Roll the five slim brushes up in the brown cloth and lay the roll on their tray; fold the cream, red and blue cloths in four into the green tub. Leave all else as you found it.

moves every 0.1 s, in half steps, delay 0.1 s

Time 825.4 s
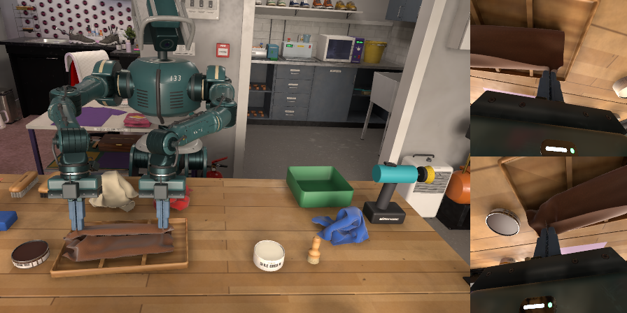C526 R409634411504596471599500514002e371578493 L459633417502597476600500507002e492581497

hold
hold
R501502493496500500500 L502502495497498499500
R501504487493500499500 L503506488496496500500
R503506486493500499500 L503508488496498500500
R503504488495500498528 L502506490496498500528
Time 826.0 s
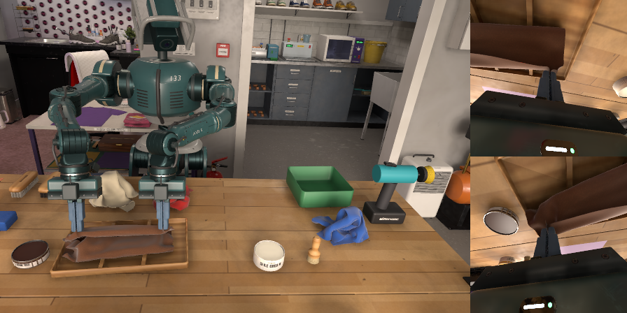C526 R409634410505595469599500514002e371579493 L460634416502597474600500508002e492581497

R501502493
R499502498498500501500 L499500498
hold
hold
hold
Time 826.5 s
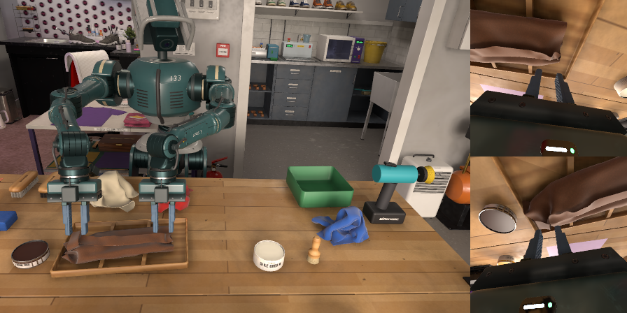C526 R409635408505594466599500514030e371579493 L460634415503596473600500509030e491581497

hold
hold
R502490505500500500507 L498490505497498499507
R503480512500498500514 L495482513496496500514
R505476515e479478503 L495478518496496500500
R505480517500498500503 L492482521497496499504
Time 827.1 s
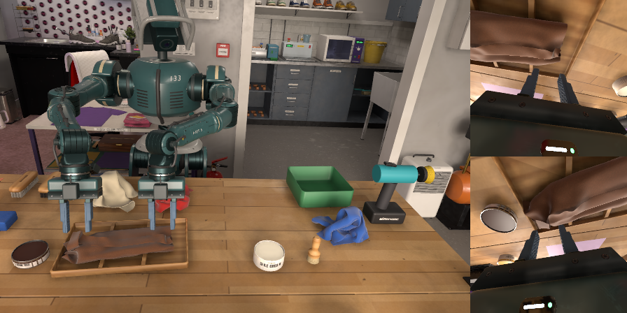C526 R410633409505594466599500515044e369578493 L459632416503596471599500511043e494581498

R508490523 L489492525
R510500528502500499503 L485502531500500500503e524494505
R512506527 L487506530e521494504
R513506525500500500500 L487504525
R506504515 L491504515
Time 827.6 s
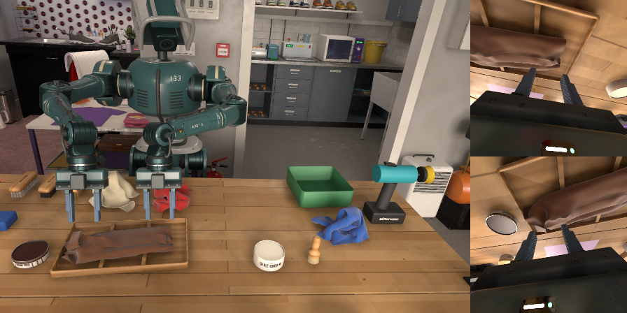C526 R412631416506594466599500515050e363575494 L456631423504595469599499512050e501579499

hold
hold
R500500500 L500500500
R501500502500500500509 L500500500501500502497
R503506503504496500500 L499506503506498504497
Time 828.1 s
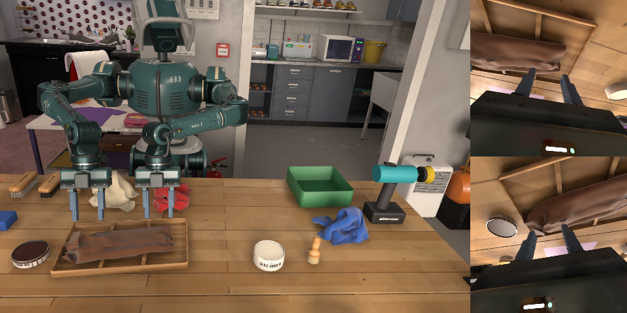C526 R413631418505594466599500515050e361575494 L455631425504595470599500512050e502579499

R508514503510494502514 L499514507514496507500
R511520504514492503500 L497520508518496512500
R511524506514490503510 L498524510521496513497
R511524506512492503500 L500524509518496512500
R509522505510494502500 L498524505512496508500
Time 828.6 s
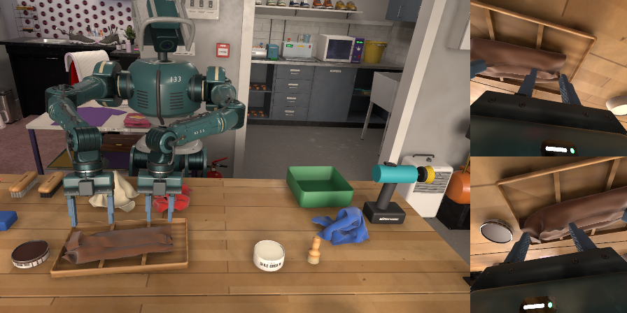C526 R415636419505597477598500522078e367577493 L454636427496599484598507516044e499582498

R505522502 L499524503508498503500
R502524499 L500522500503500501500
R499522498500500500500 L500522500
R502520499 L501522502
R502518499 L500518500
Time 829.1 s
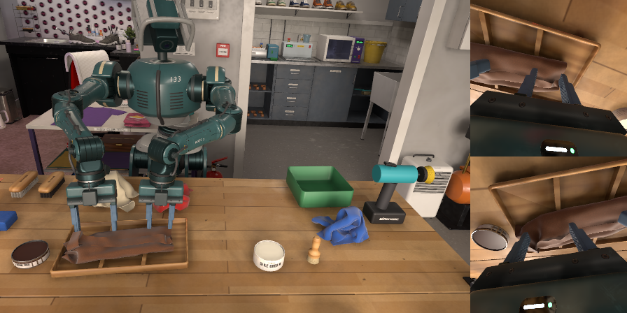C526 R416642419505598480597500524078e372581493 L454642428494599489598508517044e497586498

R502514499 L500514500
L500510500
R500502500
hold
hold
R501500493497500499500 L501500493497500499500
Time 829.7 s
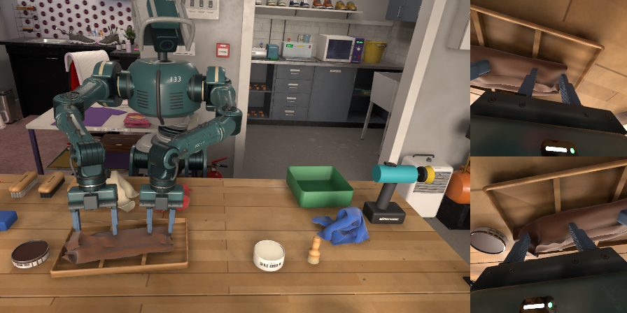C526 R416644419505598480597500524078e372583493 L454645428494599488598508517044e497587498

R503500486493500499500 L502498484493500499500
R504500483493500499500 L501500482493498499500
R502500484493500499500 L501500482493498499500
R502500484493500499500 L501500482493500499500
R502500484492500497500 L504500483493500499500
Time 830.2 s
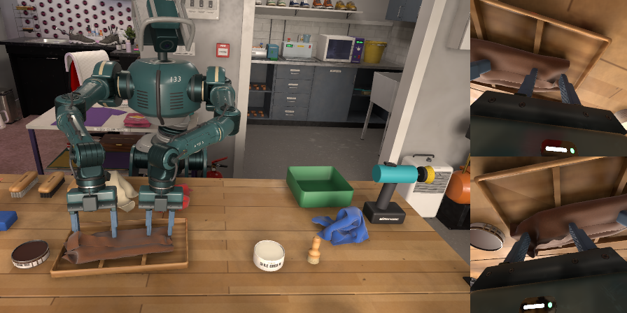C526 R417644416506597475597500524078e374583493 L455645424495598483598508518044e495587498

R504500483492500497500e501494502 L504500483491500500500
R504498483490500498500 L501500482491500500500
R504498483490500498500 L501500482493498499500
R501500482490500498500 L502500484493498499500
R503500481491500500500 L504500483492500497500
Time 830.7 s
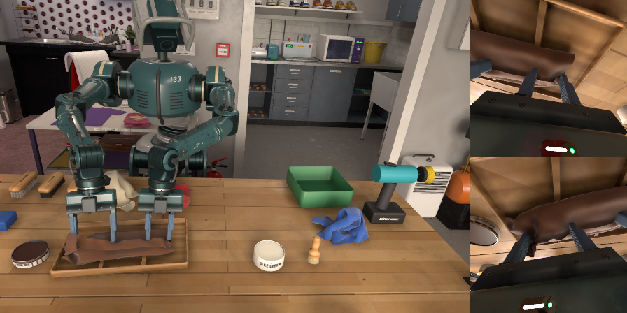C526 R418644411509594467597499524078e374583493 L455645419496597476598509518044e494587498

R504498483493500499500 L504500483493500499500
R502500490495500498500 L500500489496500500500
hold
R500500500
hold
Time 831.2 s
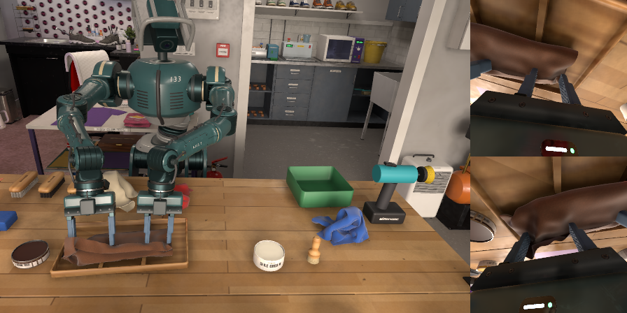C526 R418644408510592462597500524078e374584493 L456644416497596472598509517044e493588498

hold
hold
R500496496 L500498496
R501492493498500501500 L500494491497500499500
R503492492497500499500 L500490489
R502492490497500499500 L501490488497498499500
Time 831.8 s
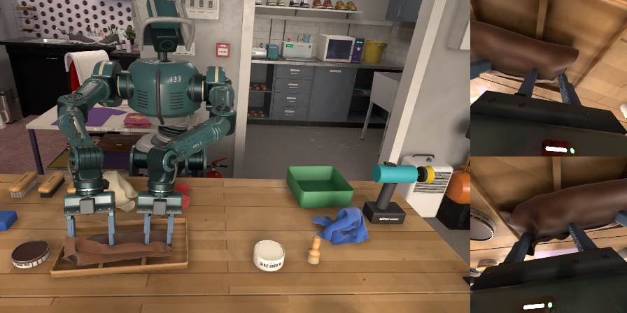C526 R418643408510592462597500524078e375584493 L456644415497596472598508517044e492587498

R501492488495500498500 L499492487496498500500
R501492487493500499500 L501494487491500500500
R501492487491500500500 L501494487490500498500
R501494487490500498500 L501494487493500499500
R499498492 L499496492496500500500
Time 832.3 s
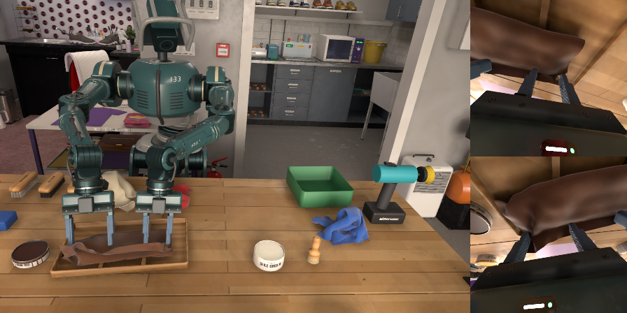C526 R419641404511589457597500524078e376583493 L456642412498594466598508518044e491587498

hold
hold
hold
hold
hold
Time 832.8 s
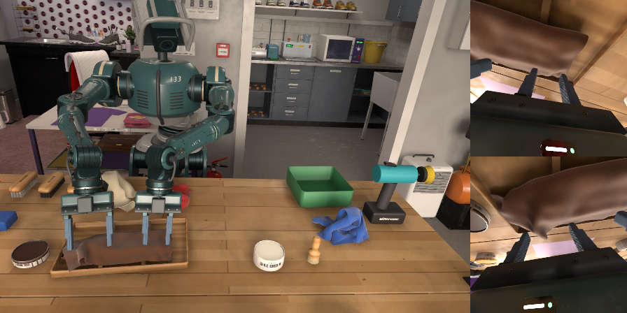C526 R419641403512588454597500524078e375583493 L456641411498593464598509517044e491586498

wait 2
R498488501500500500494 L503488501500502496500
R497474503503502501488 L503474503501504493500e501480502
R494464507 L503462507501508493500e503470497
R494460507503502501494 L506458508503508492500
R492462508503504501500 L508462508503506492500
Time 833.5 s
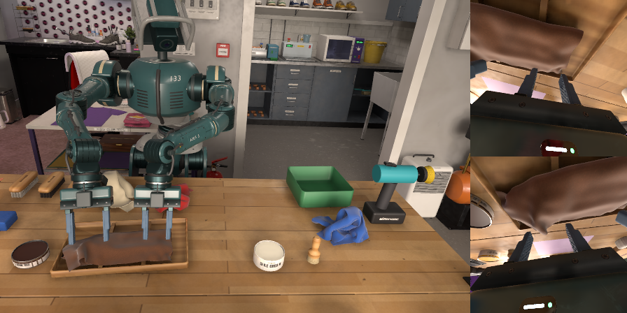C526 R418636404511589455597500523066e374580493 L456636411501593464599505514044e491583497

R491468510504506500500 L507466510504504494500
R488472516504506500500 L512472517505502496500
R485478526506504499497 L516478526504500500500
R478482534509506500500 L521480537505498502500
R474484544511508500500 L525482546507498501500
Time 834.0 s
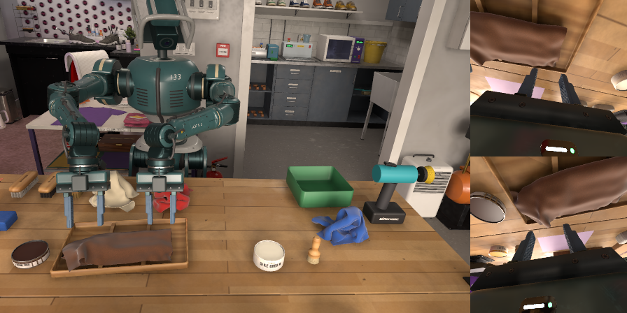C526 R415627408509591458598499519057e368574493 L459628416504595468599500511044e496578498

R468484556511508500500 L529484555509498500500e561484515
R463482564513510501497e438480514 L533484564512498501500
R460484572516510502500e440474518 L537482573512498501500
R458484578515510500500e433472523 L539482579512496501500
R456488583515512500500 L541486584513496501500
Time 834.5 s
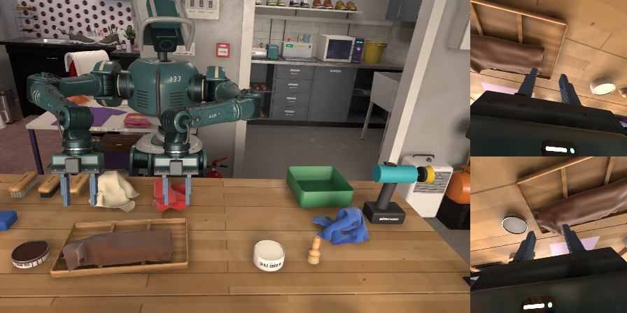C526 R406623424505595468599498510054e352568496 L467623432503597475599500513044e514574503

R455488585518512501497 L540486587514496503500
R453488586518512501500 L542488586514496503500
R453488586518512501500 L543490588514496503500
R455490585517510499500 L542490586513496501500
R456490583515510500496e446490537 L541490583512496501500e553492547
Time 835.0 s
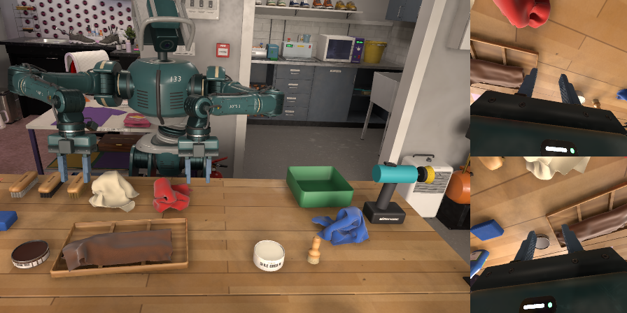C526 R393619447502598482600498499051e334565505 L479619455502599486599500517044e533574513

R456492578516510502500e451486539 L537490580512496501500
R460492574515510500500e457494536 L535492574512496501500
R465494565515510500500 L531492565512498501500
R468494558513508501497 L528492558510498502500
R475494548509506500500 L524494549507498501500
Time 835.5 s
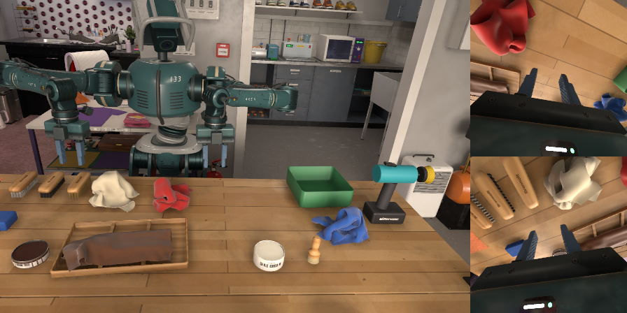C526 R383617466501600493600499490047e321563515 L488617475501600495598500520044e546573525

R481494537506504499500 L519496538507498501500
R489498520504502500500 L511498519
R496500506
L500500500
hold
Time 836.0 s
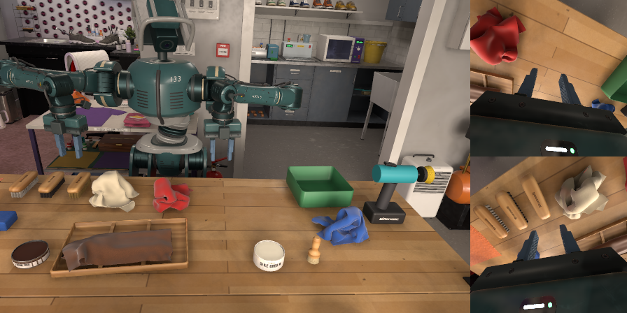C526 R378616476500600499599500486044e316564519 L493616484500600500598500521044e550574531

R501500497 L498500496
R508502483497498499500 L492502482497500499500
R516506467494496501500 L485506465496502500500
R520506452489494500500 L477506453493504499500
R525506443487492501500 L473506444493504499500
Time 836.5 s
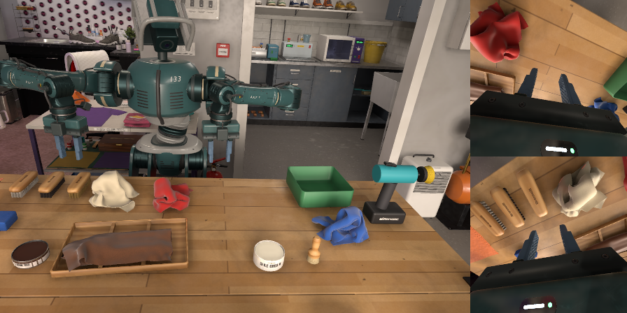C526 R379616472500600497599499488044e318564517 L491616481500600498598500520044e548574528

R529506437487492499500e535498470 L470506437491506500500
R531508432487490499500e535496471 L468508431491506500497
R533508426485490500500e539500470 L465508426490506498500
R536508423482490499500e543504468 L463508420488506499500
R539508420482490499500e545506469 L462508418487506499500
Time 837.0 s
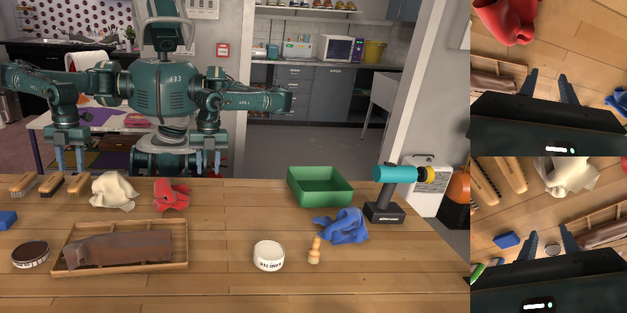C526 R387618454501599485600499496044e328564509 L483618463502600491599500515041e538574517

R538508418480488500497e546508471 L461508417487506499500
R538510418480488500500e547510473 L461510417488506499500
R537512416480490500500 L461510417487506499500
R536510419480490500500 L461510417487506499500e435500467
R535510421482490499500 L463512420487506499500e435498472
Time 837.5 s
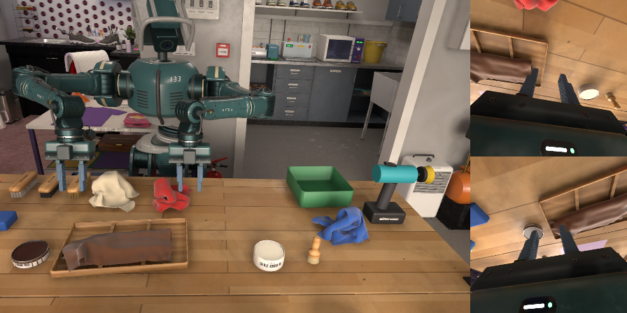C526 R398621432503595469600498507041e341566501 L472620440502598480600500509041e522574506

R532510425482490499500 L465512426487506499500
R530512430482492499500 L469512429487504499497
R527512438482494499500 L474512435487504499500
R525514443484494498500 L477514442487504499500
R520514452487496499500 L482514453487502499500
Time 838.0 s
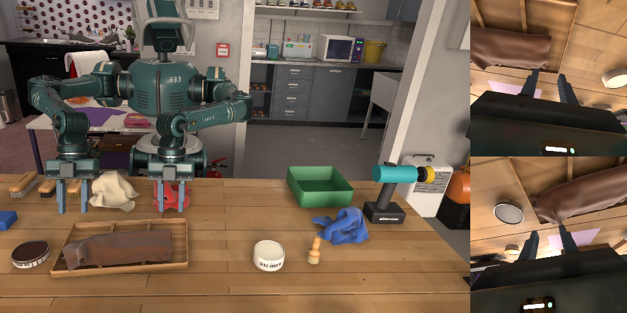C526 R407624412507589455599500515041e355572495 L463624420502595470600500505038e504576499

R515516459487498499500 L485516461487500499500
R510518467488498499500e519512498 L489522470489500500500
R508522473490500498500 L493530475489500500500
R507528477490500498500 L495536478489500500500
R507530482490500498500 L496542480489500500500
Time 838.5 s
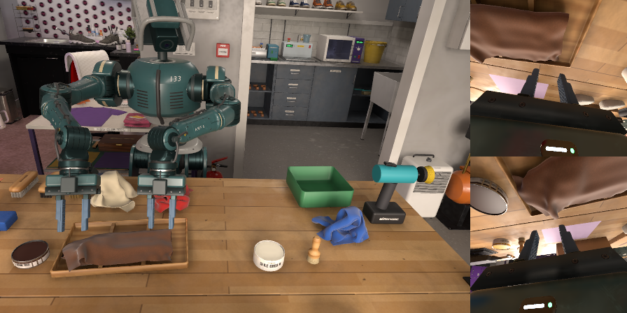C526 R411629402509584446599500517041e364577493 L459630410501592460600500504038e495580498

R504524483493500499500 L495536485491500500500
R503520488496500500500 L495528489493500499500
R504510494496500500500 L498514495
L499506498498500501500
L502500499
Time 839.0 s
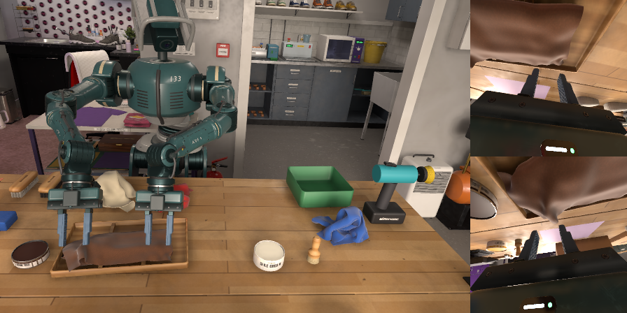C526 R412635398510580441599500517041e366581493 L458638406502589454600500504038e493585498

hold
hold
hold
R501504497500492500497 L501506497500498500500
R505508496497482499500 L503514497497494499500
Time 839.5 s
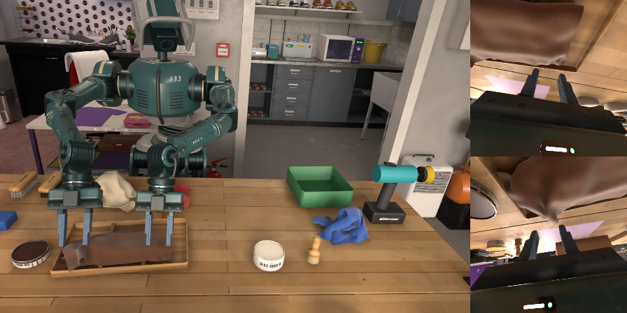C526 R412635398511580441598500518041e366581493 L458638406502588453600500504038e494585498

R508512494497476499500 L504520494497492499500
R510514493497474499500 L505522491498494501500
R511516495497476499500 L504524494498494501500
R507516495497484499500 L503524497
R504520498497492499500 L501524497499498498500
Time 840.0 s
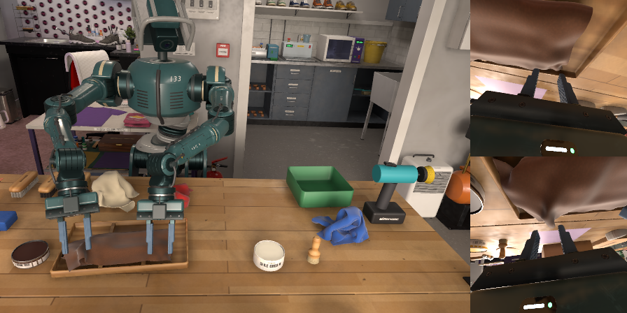C526 R414639396524578443592500538038e365586493 L459644405505588452600500510038e491588498

R504524498 L502526499
R502524499 L501524502
R502520499 L501520502
R499512498
L498504501
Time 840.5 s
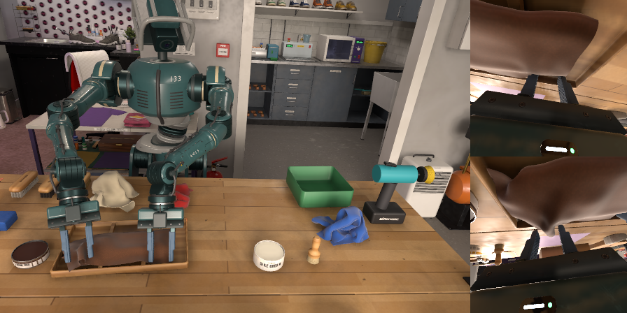C526 R415644396525578442592500540038e367589494 L460650404505587452599500511038e489591498

hold
hold
hold
R500500500500500500462
hold
hold
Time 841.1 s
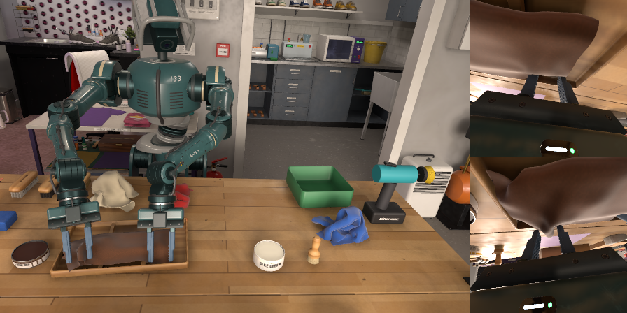C526 R415644396525578442592500540029e367590494 L460650405505587452599500511038e489591498

hold
hold
hold
R497502499501500502500
hold
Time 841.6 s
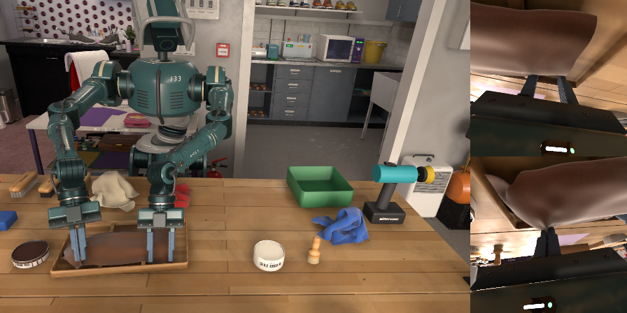C526 R416644396526578442591500540002e367590494 L460650405505587451599500511038e489591498

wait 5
L500506500
hold
hold
hold
L500506500502500499490
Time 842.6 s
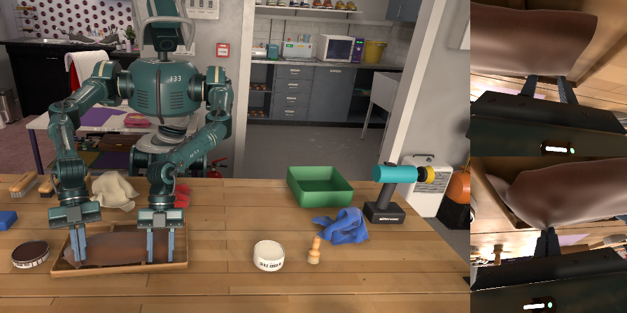C526 R416644396525578443591500541002e367590494 L460650404505587451599500511038e489591498

hold
hold
hold
L503506501500500500490
hold
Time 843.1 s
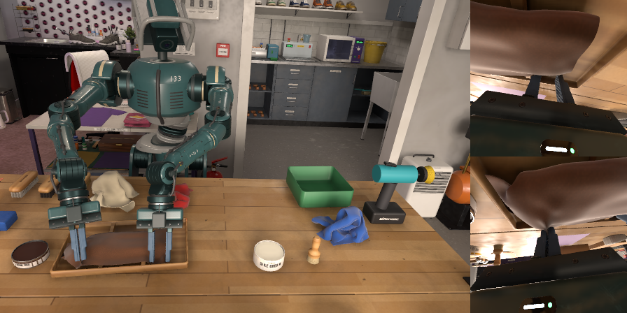C526 R416644396525578443591500541002e367590494 L459650404505587452599500510024e489591498

L503508501
hold
L501508502502500499491
hold
L500506500
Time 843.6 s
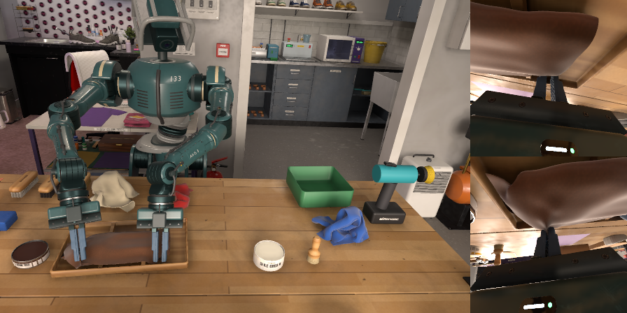C526 R415644396525578442591500540002e367590494 L459650404504587451599501510009e489592498

hold
L501506502502498499495
L501508502502500499495
L498506501
hold
